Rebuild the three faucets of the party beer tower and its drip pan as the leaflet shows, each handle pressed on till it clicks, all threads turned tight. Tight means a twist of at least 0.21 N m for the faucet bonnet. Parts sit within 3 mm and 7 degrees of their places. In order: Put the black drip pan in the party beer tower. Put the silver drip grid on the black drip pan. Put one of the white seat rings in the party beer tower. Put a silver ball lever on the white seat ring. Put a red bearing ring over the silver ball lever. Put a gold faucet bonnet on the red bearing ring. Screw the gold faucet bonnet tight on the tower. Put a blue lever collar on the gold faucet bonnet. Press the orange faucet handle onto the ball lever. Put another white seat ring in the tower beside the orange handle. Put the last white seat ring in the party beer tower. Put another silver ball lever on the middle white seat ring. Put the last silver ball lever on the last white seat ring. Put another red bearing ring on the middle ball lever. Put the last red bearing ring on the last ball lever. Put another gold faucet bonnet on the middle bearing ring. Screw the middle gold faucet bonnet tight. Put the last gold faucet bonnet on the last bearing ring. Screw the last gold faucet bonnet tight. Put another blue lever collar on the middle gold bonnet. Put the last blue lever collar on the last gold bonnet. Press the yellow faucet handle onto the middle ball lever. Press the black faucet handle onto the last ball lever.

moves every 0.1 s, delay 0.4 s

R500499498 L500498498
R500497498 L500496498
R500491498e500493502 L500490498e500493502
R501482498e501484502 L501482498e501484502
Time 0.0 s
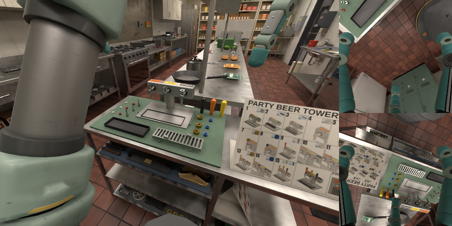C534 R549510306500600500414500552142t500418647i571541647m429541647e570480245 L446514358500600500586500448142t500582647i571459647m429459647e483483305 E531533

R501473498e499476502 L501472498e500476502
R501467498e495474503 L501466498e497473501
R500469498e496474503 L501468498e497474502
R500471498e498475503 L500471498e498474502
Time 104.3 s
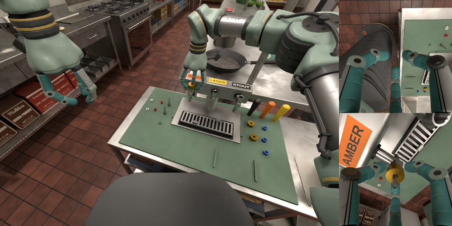C549 R529594375501600500484500401038t500473647i523513646m476513646e575530321 L447561318500600500483500598028t500522647i519489646m481489646e386521290 E500548

R501499498500430500500
R501498499500430500500
R501498499500429500500
R501498499500429501500
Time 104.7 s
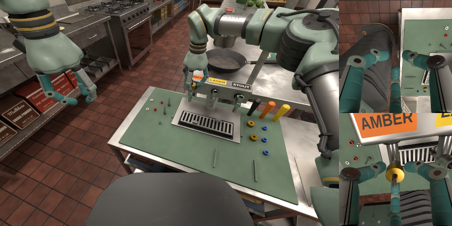C549 R529594375501600500562500422038t500473647i523513646m476513646e574529321 L447561318500600500483500598028t500522647i519489646m481489646e386521290 E500548

R501499498500429501500
R501499498500429500500
R501499499500429500500
R501498499500429500500
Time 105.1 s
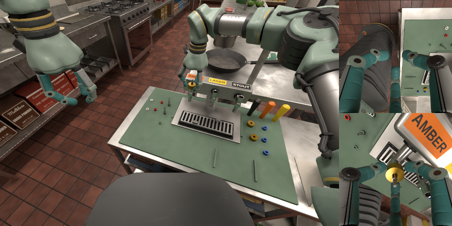C549 R529594375500600500600500494038t500473647i523513646m476513646e574528320 L447561318500600500483500598028t500522647i519489646m481489646e386521290 E500548

R501498499500430500500
R501498499500433500500
R501499499500453500500
R501499498500475500500
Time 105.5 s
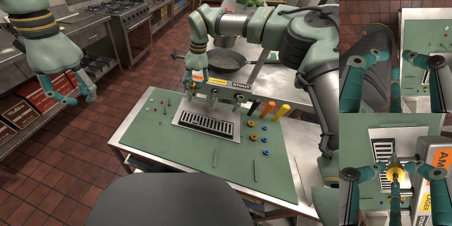C549 R529594375500600500571500570038t500473647i523513646m476513646e574527320 L447561318500600500483500598028t500522647i519489646m481489646e386521290 E500548

hold
hold
hold
R501498499500502500500t500504500i497499500m503498500
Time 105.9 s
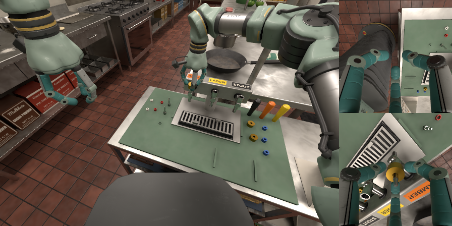C549 R529594376500600500502500600038t500473647i523513646m476513646e574527320 L447561318500600500483500598028t500522647i519489646m481489646e386521290 E500548

R501498499500508500500t500505500i496498500m504498500
R501499499500528500500t500505500
R501499498500551500500t500502500i498499500
R501499498500567500500t500505498i494497498m506497498
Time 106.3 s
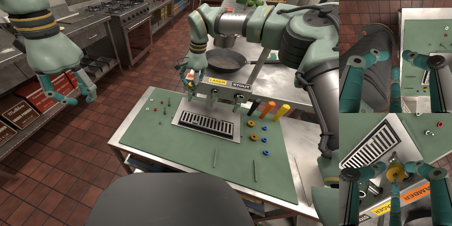C549 R529594375500600500495500600038t500473647i523513646m476513646e574527320 L447561318500600500483500598028t500522647i519489646m481489646e386521290 E500548

R502499499501573500500t500509496i489494495m511494495
R502499499501575500500t500510495i488494494m511493494
R502499499501576500500t500509496i489495495m509493495
R501499499500576500500
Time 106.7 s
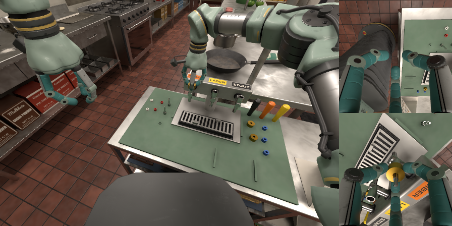C549 R529594375500600500532500595031t500477647i521512646m480512646e573527320 L447561318500600500483500598028t500522647i519489646m481489646e386521290 E500548

R501499499500575500500m509493495
R501499499500575500500t500510496i489495495
R502498498501575500500
R502498498501576500500
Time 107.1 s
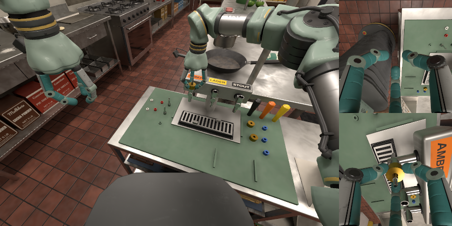C549 R529594376500600500594500535028t500478646i519510646m482511645e574528320 L447561318500600500483500598028t500522647i519489646m481489646e386521290 E500548

R502499498500576500500
R501499499500576500500
R501499499500575500500m510492495
R501498499500575500500
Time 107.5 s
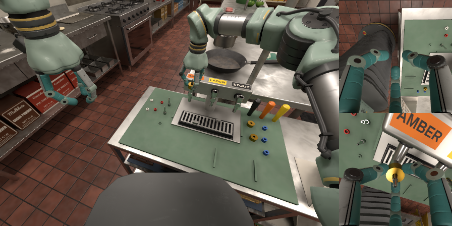C549 R529594375500600500586500450028t500478646i519510645m481511645e574528321 L447561318500600500483500598028t500522647i519489646m481489646e386521290 E500548

R501498499500575500500
R502498499500576500500
R502499499500576500500
R502499499501576500500
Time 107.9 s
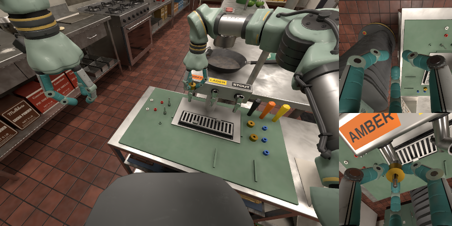C549 R529594376501600500515500401028t500478646i518511645m481511646e574529321 L447561318500600500483500598028t500522647i519489646m481489646e386521290 E500548

R501498499500575500500e499509502
R501498498500575500500
R502499499500575500500
R502499499500576500500
